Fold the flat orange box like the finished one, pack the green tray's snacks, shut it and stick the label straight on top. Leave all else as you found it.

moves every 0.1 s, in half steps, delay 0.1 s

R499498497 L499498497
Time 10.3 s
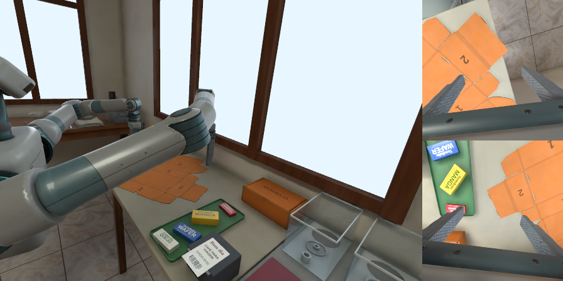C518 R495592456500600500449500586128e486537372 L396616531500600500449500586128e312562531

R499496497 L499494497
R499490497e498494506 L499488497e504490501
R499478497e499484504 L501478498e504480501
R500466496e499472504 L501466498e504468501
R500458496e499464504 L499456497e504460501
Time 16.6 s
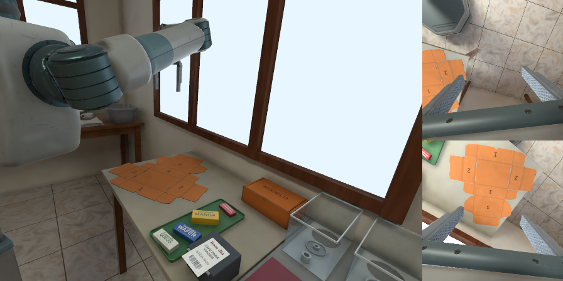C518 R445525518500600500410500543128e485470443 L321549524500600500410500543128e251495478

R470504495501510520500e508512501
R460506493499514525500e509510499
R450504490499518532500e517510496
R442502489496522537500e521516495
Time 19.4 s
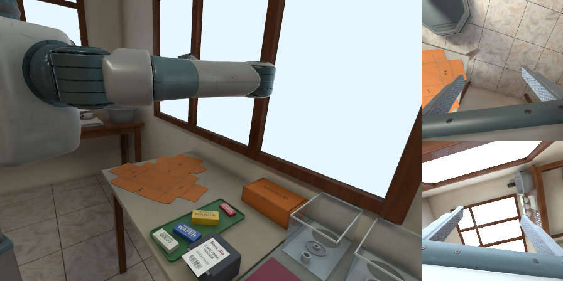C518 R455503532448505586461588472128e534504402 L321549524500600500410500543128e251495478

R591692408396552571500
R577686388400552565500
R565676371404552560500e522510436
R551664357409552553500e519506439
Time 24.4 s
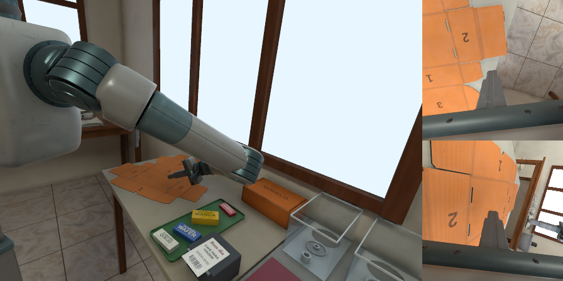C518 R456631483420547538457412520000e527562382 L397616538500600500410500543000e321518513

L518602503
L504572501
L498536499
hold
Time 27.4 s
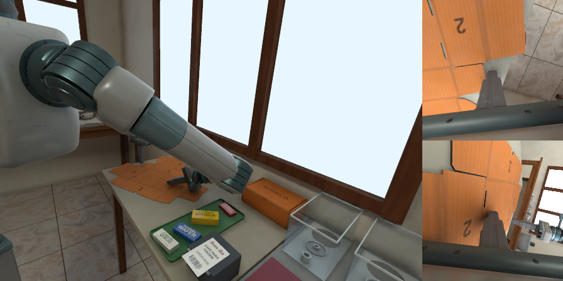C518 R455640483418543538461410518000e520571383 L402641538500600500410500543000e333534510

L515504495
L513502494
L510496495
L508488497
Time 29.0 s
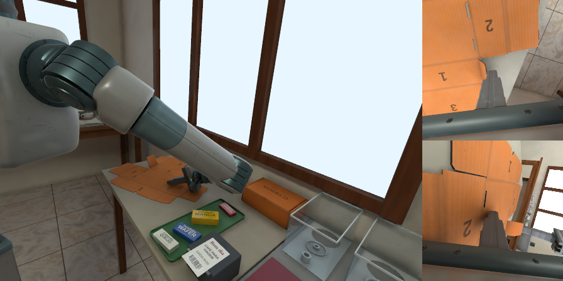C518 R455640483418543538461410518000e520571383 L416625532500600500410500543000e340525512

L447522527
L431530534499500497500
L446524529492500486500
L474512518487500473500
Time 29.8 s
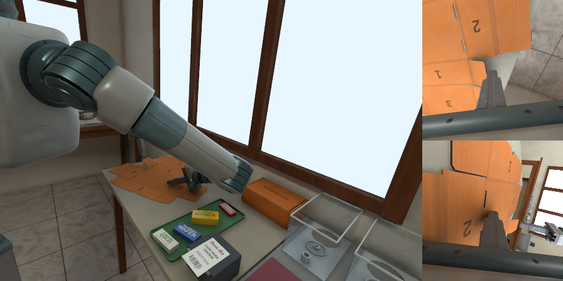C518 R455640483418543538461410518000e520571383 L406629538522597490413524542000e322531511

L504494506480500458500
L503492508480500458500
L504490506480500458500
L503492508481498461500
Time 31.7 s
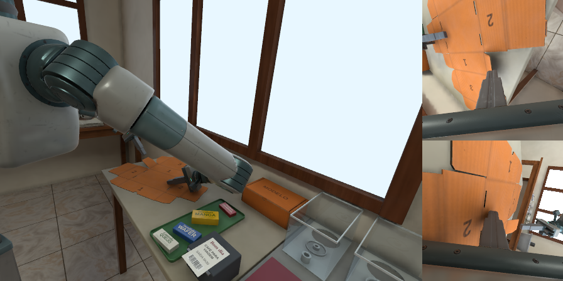C518 R455640483418543538461410518000e520571383 L407627539558577473431564533012e309546504

L543546482e542518501
L539528483497500497500
L534506485495500492500
L523496491
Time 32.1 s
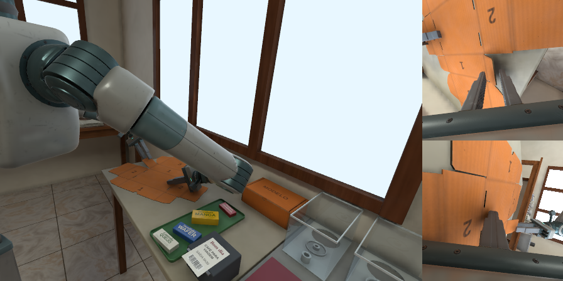C518 R455640483418543538461410518000e520571383 L415635536556578473429562534030e316549505

L512498496498500495500
L504500500
hold
hold
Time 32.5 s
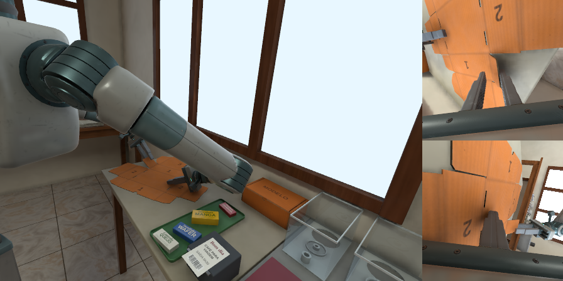C518 R455640483418543538461410518000e520571383 L418634535559576472432566533030e317551504

L499500502500500500470
hold
hold
L499500502
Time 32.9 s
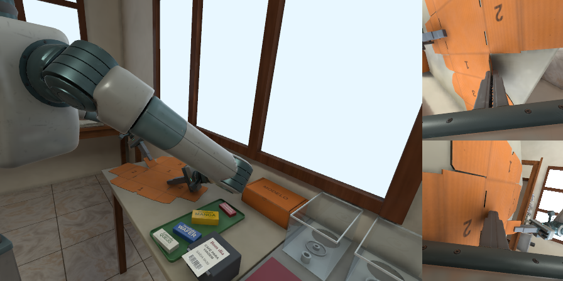C518 R455640483418543538461410518000e520571383 L418634534559575472432566533002e317551504

L499500502502500501500
L497496497515504499500
L497490490529508498500
L495486485539512498500
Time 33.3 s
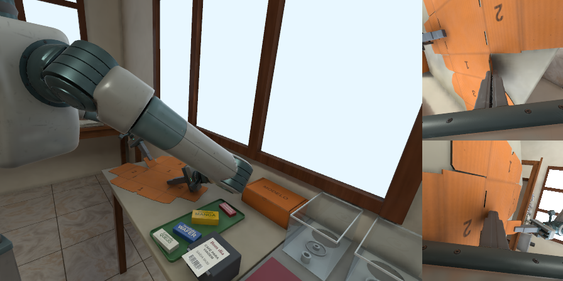C518 R455640483418543538461410518000e520571383 L418633534559576475432564536002e316550504

L492486482540518496500
L488488476538524495500
L485488473536530495500e458482497
L482490469533536493500e462488494
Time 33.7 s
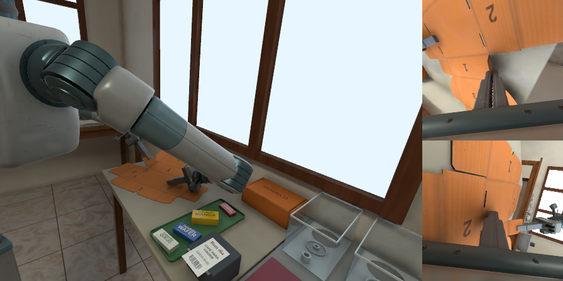C518 R455640483418543538461410518000e520571383 L417631532562578491437556554003e306546504

L479494471531540492500e467498492
L479500471528542494500e472506489
L478504474526542495500e476510489
L479508477526542495500e483512489
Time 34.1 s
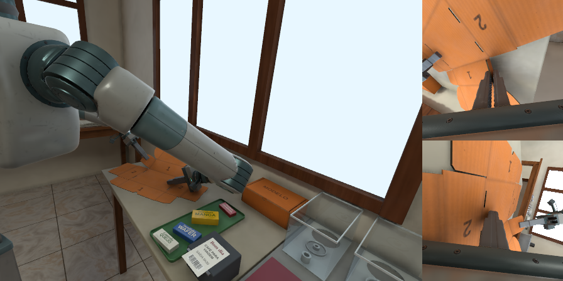C518 R455640483418543538461410518000e520571383 L414629528565575494452547574006e299545502

R499538497 L479510481527544497500
L480512484529544498500
L483514489528542500500
L484516492530542501500
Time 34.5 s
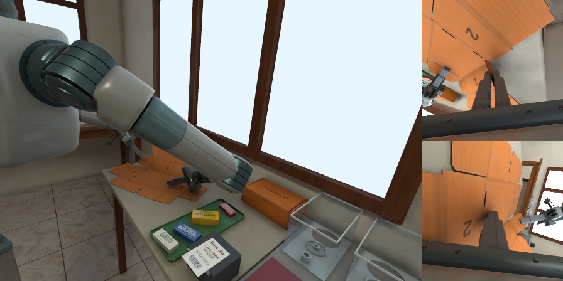C518 R455640483418543538461410518000e520571384 L412630525569572490475536590008e294549499

L485516494530542501500
L485516499532542501500
L487516501533540502500
L492514505535538503500
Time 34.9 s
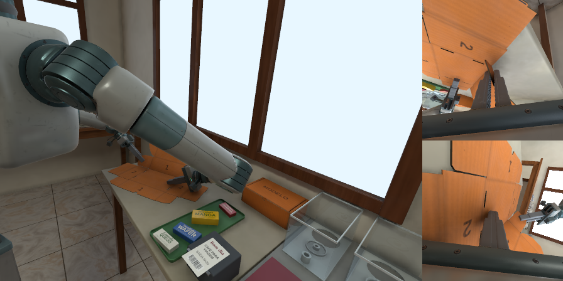C518 R455640483418543538461410518000e520571384 L410631524569571486494525597007e294551498

L495510507538536502500
L496508505538536502500
L498508506538534502500
L498508506538532502500
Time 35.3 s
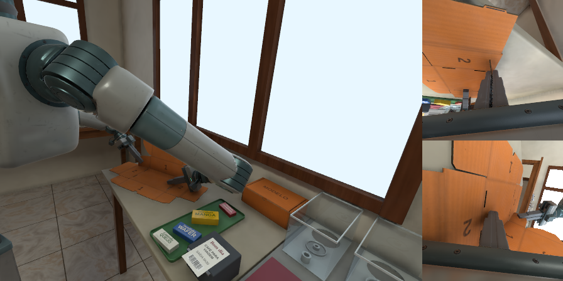C518 R455640483419543539461410518000e520571383 L408632525568572486515506599002e294553497

L499506504538530502500e500488506
L499504502540528501500
L499504502540524501500
L500504500542520501500
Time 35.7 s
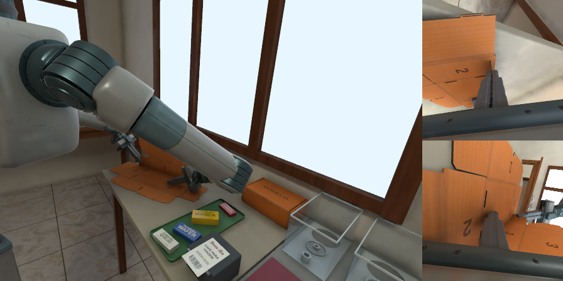C518 R455640483418543539461410518000e520571383 L408633525566574490531485594002e293552497

L499506497543518499500
L500506496544512497500
L498506493545508496500
L499506491545506494500
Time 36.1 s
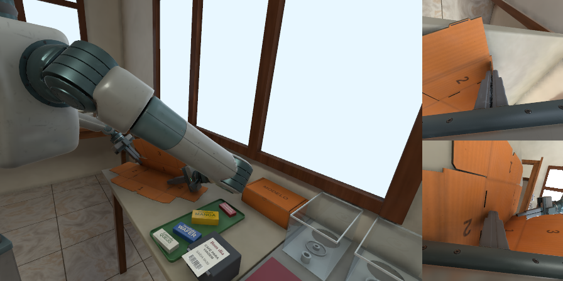C518 R455640483418543539461410518000e520571383 L407634525568573502538461584002e289552496

L500504489544506491500
L501504487543504489500
L501504487544504487500
L501504487544502485500
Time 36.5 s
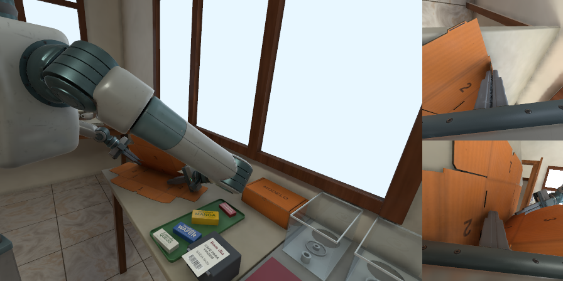C518 R455640483418543538461410518000e520571383 L406635524574564520536437568002e281559488

L501504487539502487500
L505502493517500496500
L507498498492500505500
L511494504473500513500
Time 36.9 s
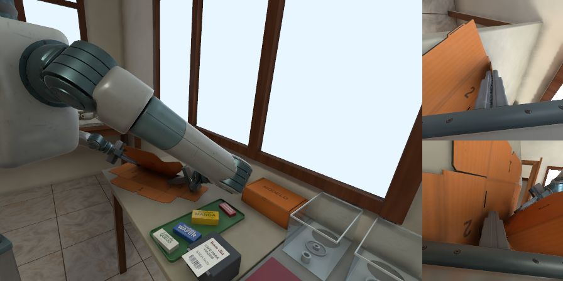C518 R455640483418543538461410518000e520571383 L405636523577558528534427559002e278567480

L511494504466498515500
L511494504464496516500
L511496504462496515500e547430561
L510496506461494517500
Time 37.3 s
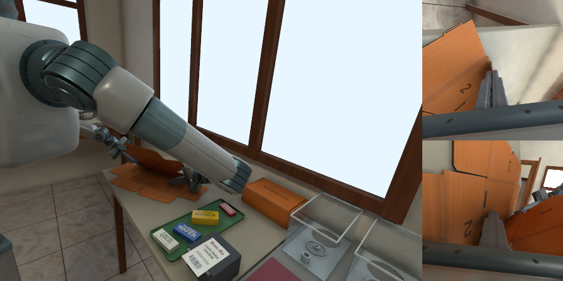C518 R455640483418542538462409518000e520572383 L406635524571569515540443572002e283555492

L509496505461494517500
L509496505461492517500
L509498505461492517500
L510498506462490515500
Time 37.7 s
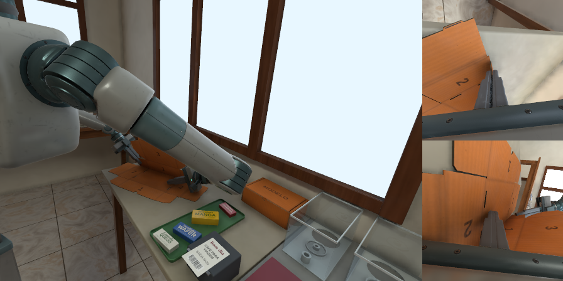C518 R455640483418542538462409518000e520572383 L407634525564577499543466584002e291546499

L510498506462490515500
L510498506462490515500
L510498506463492514500e556500517
L510498506463490514500
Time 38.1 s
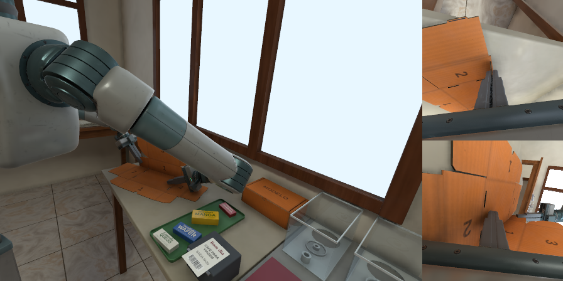C518 R455640483418543538461410518000e520571383 L407634526557580483541491591002e299546502

L510498506463490514500
L510498506462488515500
L512498507462488515500
L512498507464486516500
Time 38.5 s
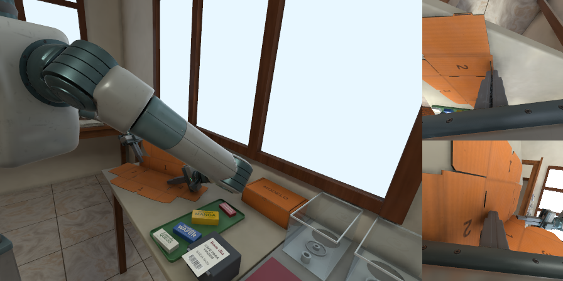C518 R455640483418543538461410518000e520571383 L408634527550580467536516592002e309546505

L510496506466486515500
L511496504477490509500
hold
hold
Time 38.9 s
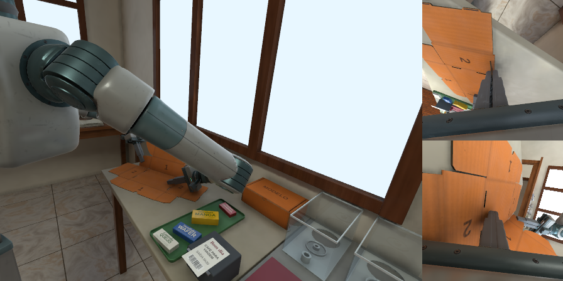C518 R455640483418543539461410518000e520571383 L408634528545578456528535589002e320548506

hold
hold
L500500500500500500500
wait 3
L502500501500500500518
L506498502499498497500
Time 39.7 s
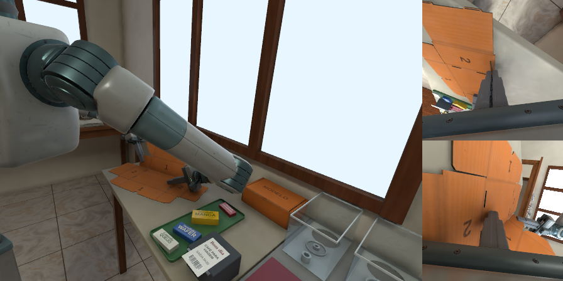C518 R455640483418543539461410518000e520571383 L408634528545578456528535589002e321548506

L507496503
L504498501499498497500
L497490507496500499500
L481468523493500502500
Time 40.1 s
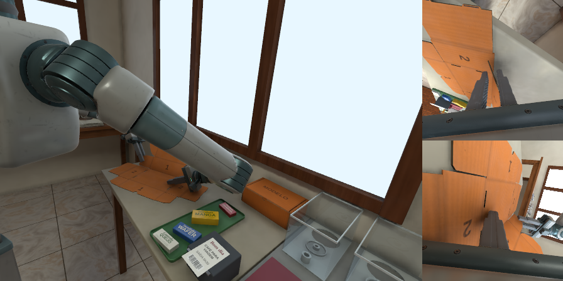C518 R455640483418543539461410518000e520571383 L409633528546577456527535590020e321548506

L472448539487496506500
L472446541486486510500
L482460531482474513500
L490476522484466513500
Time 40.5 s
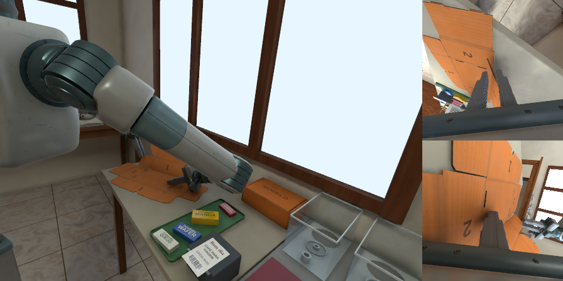C518 R455640483418543539461410518000e520571383 L406626533545575453524541588020e322545507

L496484516484462515500
L499488513484460515500e480484503
L499490513484460515500e480484503
L502492511484460513500e478484502
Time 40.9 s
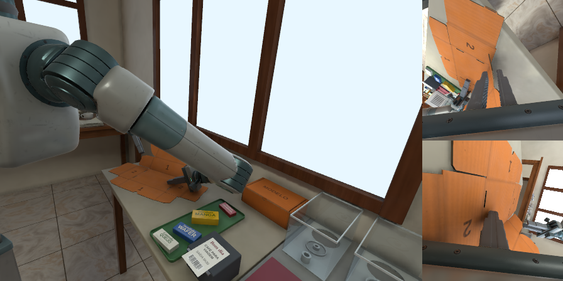C518 R455640483418543539461410518000e520571383 L404623536549575455501551586020e318542507

L502494511484460513500
L500492511484460513500
L500492511484460513500
L500492511484458513500
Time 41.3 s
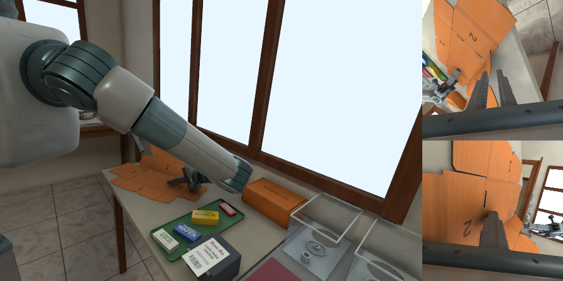C518 R455640483418543539461410518000e520571383 L404621538553575461476557578020e314540508

L499492513484458515500
L499494513484460515500
L500494511485460516500
L500492511486460514500e484478502
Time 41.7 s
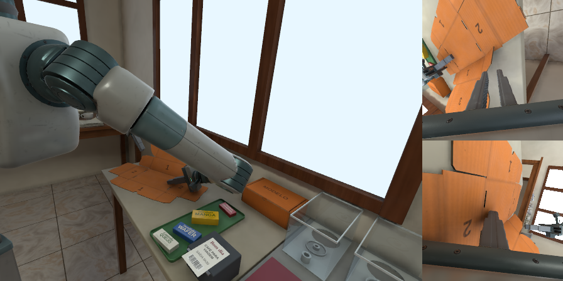C518 R455640483418543539461410518000e520571383 L404620540555577467453561563020e310537508

L499492513484460513500e490470505
L498494512484460513500e493472506
L500494511487464512500e494478504
hold
